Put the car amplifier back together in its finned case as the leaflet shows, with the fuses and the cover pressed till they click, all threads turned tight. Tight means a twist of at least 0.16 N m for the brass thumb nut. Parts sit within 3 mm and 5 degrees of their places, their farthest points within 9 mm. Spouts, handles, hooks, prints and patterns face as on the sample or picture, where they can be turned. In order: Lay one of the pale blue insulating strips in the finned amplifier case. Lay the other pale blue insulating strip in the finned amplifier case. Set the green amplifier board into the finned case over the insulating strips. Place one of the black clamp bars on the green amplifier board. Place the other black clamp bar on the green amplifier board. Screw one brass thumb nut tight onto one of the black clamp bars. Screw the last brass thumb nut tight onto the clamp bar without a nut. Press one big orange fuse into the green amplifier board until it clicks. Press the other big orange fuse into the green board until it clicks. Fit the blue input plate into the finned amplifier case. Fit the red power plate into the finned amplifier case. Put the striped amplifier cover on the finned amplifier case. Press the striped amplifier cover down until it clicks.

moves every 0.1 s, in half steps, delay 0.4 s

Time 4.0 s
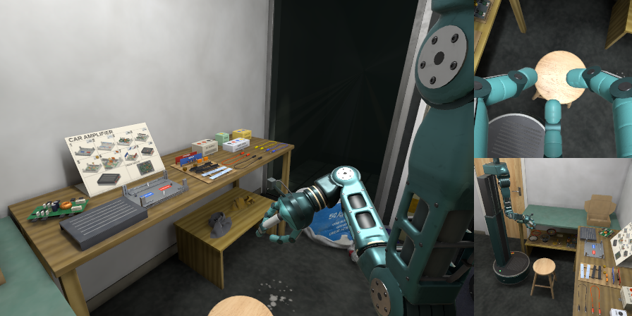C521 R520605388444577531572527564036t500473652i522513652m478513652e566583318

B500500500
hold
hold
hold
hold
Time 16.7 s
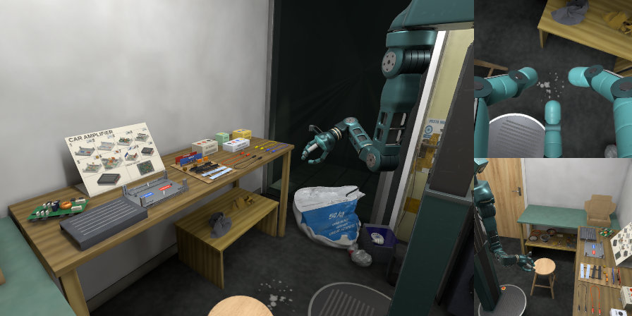C521 R584605531441577526567527570038t500473653i524514653m476514653e635583465

B554500492
B559499492
B563499491
B567499492
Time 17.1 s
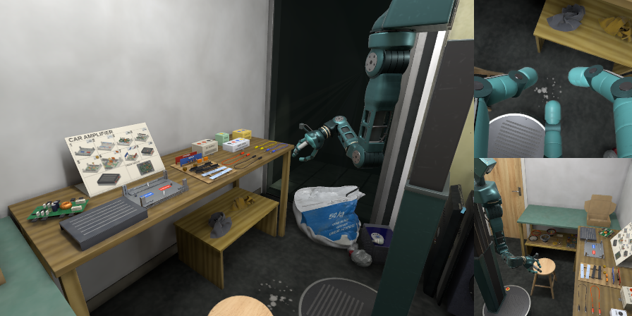C521 R574605542442577527567527569038t500473653i524514653m476514653e624583475

B569500493
B570500492
B570499490
B569499489
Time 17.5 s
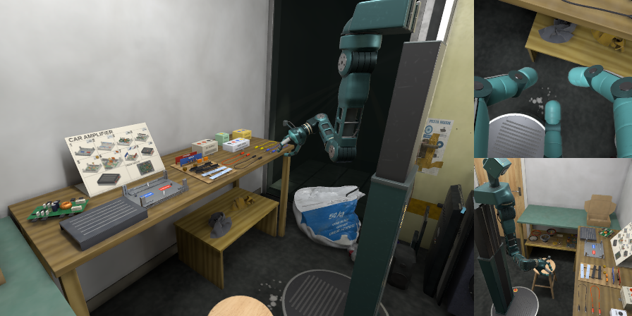C521 R557605560442577529569527567038t500473653i524514653m476514653e605583492

B568499492
B565500493
B561500493
B556500492
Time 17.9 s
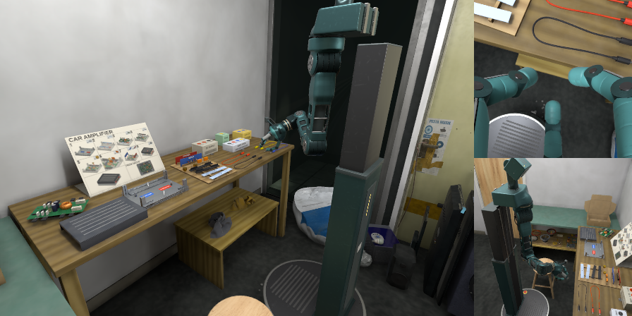C521 R536605582443577530571527565038t500473653i524514653m476514653e583583513

B550500492
B544500494
B537500495
B530500495
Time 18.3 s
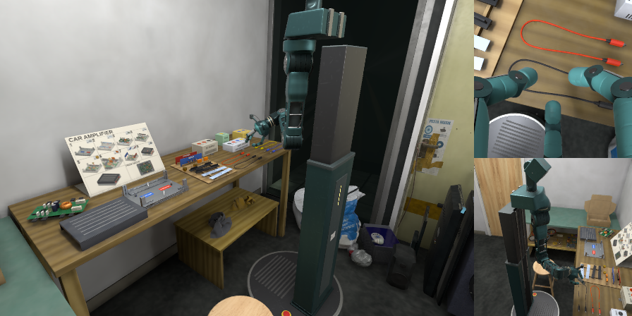C521 R517605603444577531572527563038t500473653i524514653m476514653e562583533

B522500496
B514500498
hold
B500500505
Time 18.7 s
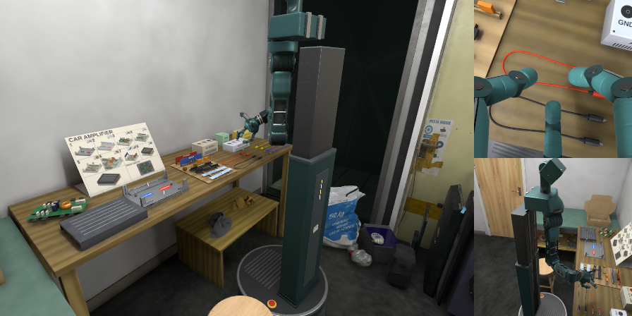C521 R505605618445577532574527562038t500473653i524514653m476514653e549583547

B499500513
B500500524
B500500533
R494502501 B500500541
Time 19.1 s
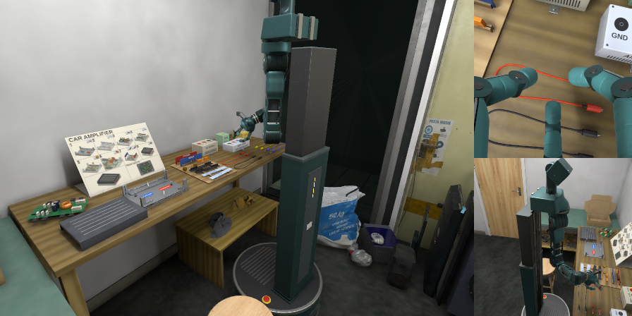C521 R501606624445577533574527561038t500473653i524514653m476514653e544583552

B500500547
B500500554
B500500561
B500500567
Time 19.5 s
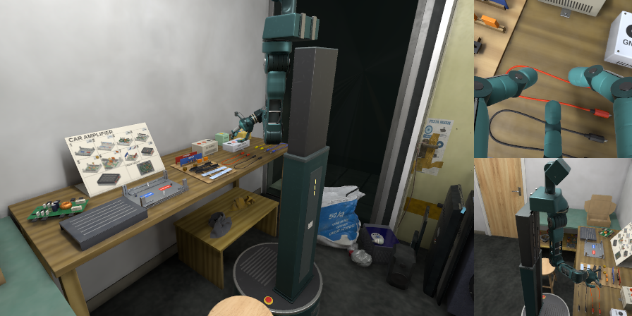C521 R496605619443577529570527566038t500473653i524514653m476514653e543583551

B500500572
B500500576
B500500579
B500500580
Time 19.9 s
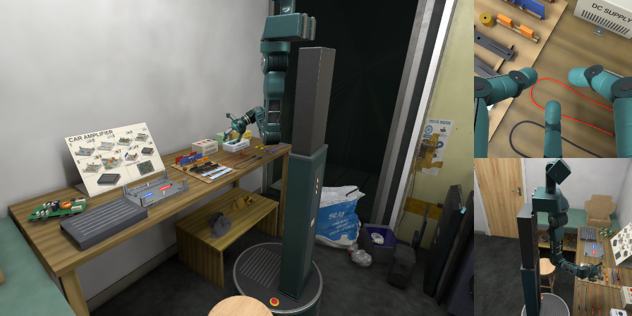C521 R483605608439577520559527576038t500473653i524514653m476514653e541583548

B500500581
B500500581
B500500580
B500500578
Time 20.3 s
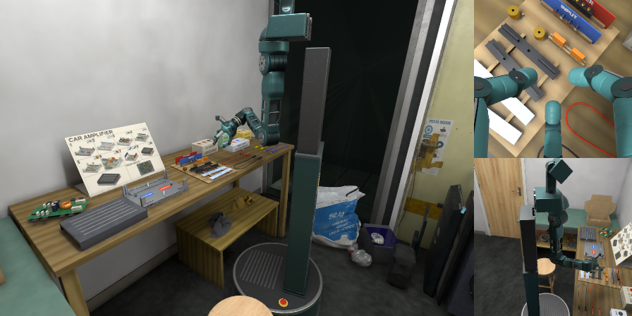C521 R469605590436577505540527588038t500473653i524514653m476514653e539583544

B500500574
B500500569
B500500564
B500500559
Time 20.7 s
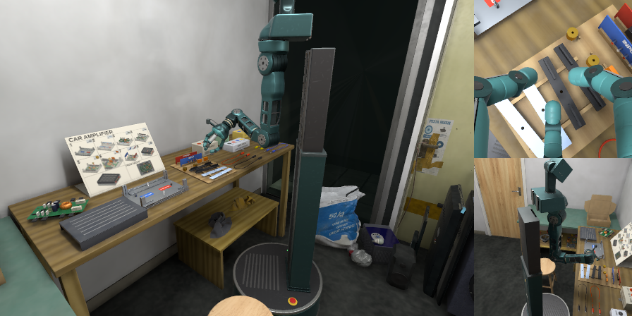C521 R458605566437577490517527595038t500473653i524514653m476514653e538583539

B500500552
B500500544
B500500535
B500500527
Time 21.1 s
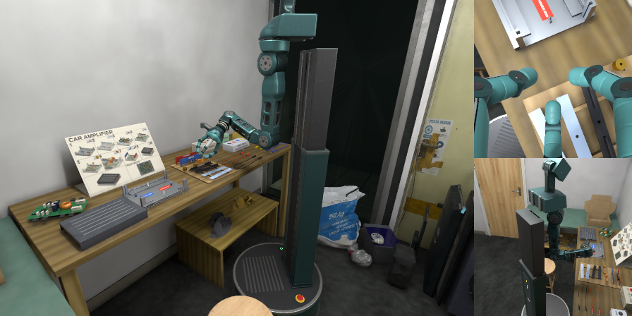C521 R454605544440577477497527596038t500473653i524514653m476514653e537583534

B500500518
B500500509
R501500503
hold
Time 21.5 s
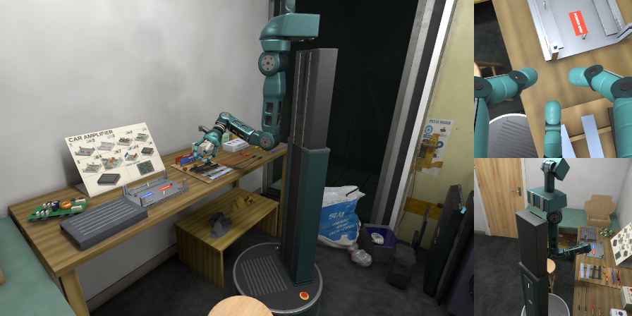C521 R454605529444577468484527595038t500473653i524514653m476514653e538583532

hold
R501498503501502498500
R504492517500508493500
R506484532502516485500
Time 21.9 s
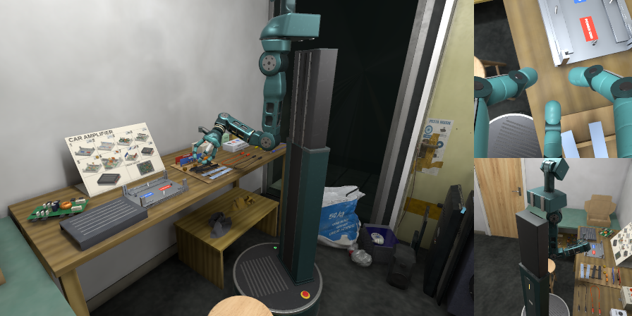C521 R454605526445577466480527594038t500473653i524514653m476514653e538583531

R508486545510526476500
R508490552517534468500
R511494563515542467500
R513500574511548471500
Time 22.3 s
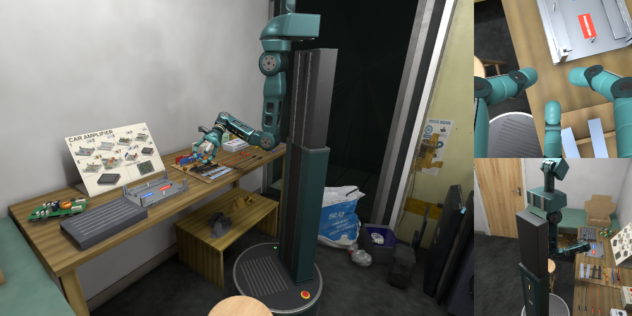C521 R455605528446578468483527595038t500473653i524514653m476514653e538583531

R518516586500552477500
R517532590491554480500
R514550572477546484500
R507562549465538488500
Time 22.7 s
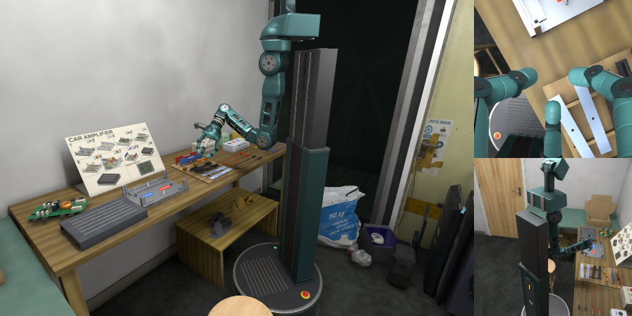C521 R457603540459590488512519597038t500473653i524514653m476514653e534583533

R504566528462530489500
R502562515470522488500
R500554507484514492500
R500544500494508494500
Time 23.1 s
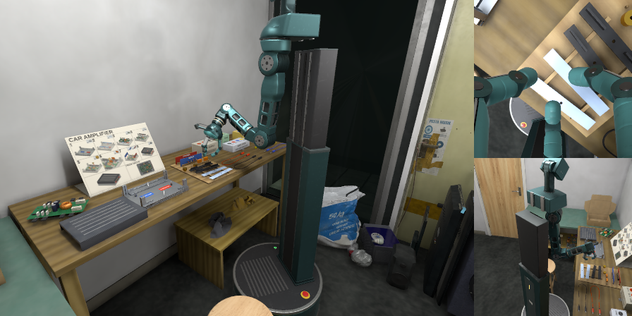C521 R461609558471595494550521584038t500473653i524514653m476514653e532583536

R501526498
hold
hold
hold
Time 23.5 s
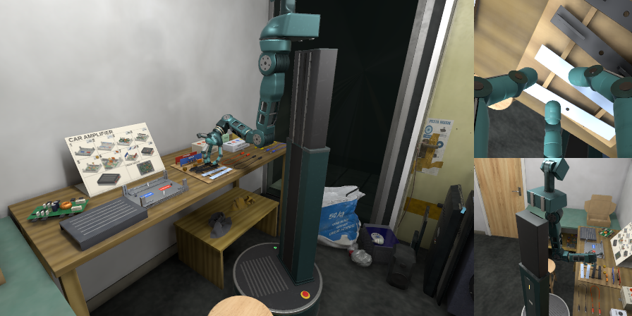C521 R461623562476594477566533568038t500473653i524514653m476514653e531582539

R504506505
R506512509502500501500
R505522508
R501532503
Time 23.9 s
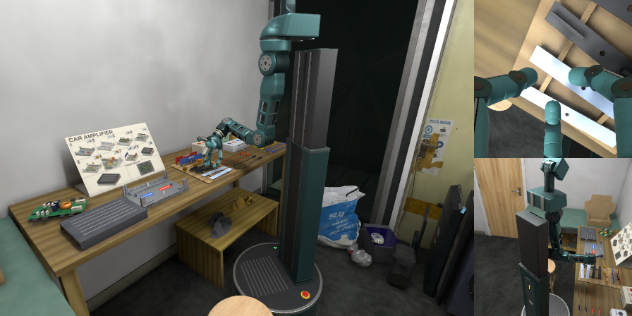C521 R462626562477595477567533567038t500473653i524514653m476514653e531582538

R500532500
R500528500
R500524500
R500520500t500503500i497498500m503498500
